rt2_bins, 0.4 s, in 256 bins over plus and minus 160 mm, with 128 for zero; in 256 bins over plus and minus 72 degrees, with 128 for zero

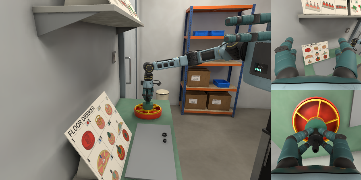R 462 -550 126, -1 0 -100, 57 82 -1, 10, tips 20 -13 129, 19 14 130, -19 15 130, -19 -15 130. L 477 149 567, 76 -65 -7, -65 -76 1, 112, tips 19 66 131, 19 -66 131, -19 -66 131, -19 66 131. Base. Camera 814 531 560, -22 -92 -31, -97 24 -1

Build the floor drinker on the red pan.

0 129 128 127 128 128 44 255 128 128 128 128 128 128 128 128 128 128 128 128 128 128 128 128 128 128 0 128 128 128 128 128 128 128 128 128 128 128 128 128 128 128
